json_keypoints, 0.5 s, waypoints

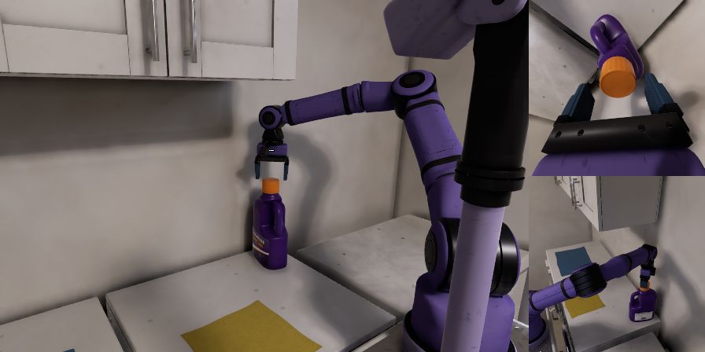R 891 -131 302, 1 1 -100, 65 76 1, 80. Camera -30 569 584, 79 -57 -24, -59 -81 1
{"arm": {"points": [890.0, -131.4, 422.3, 858.2, -168.4, 301.8, 923.5, -92.7, 302.8]}}

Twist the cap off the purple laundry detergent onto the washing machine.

{"arm": {"points": [889.1, -130.8, 420.5, 841.2, -134.0, 299.7, 940.9, -126.8, 301.3]}}
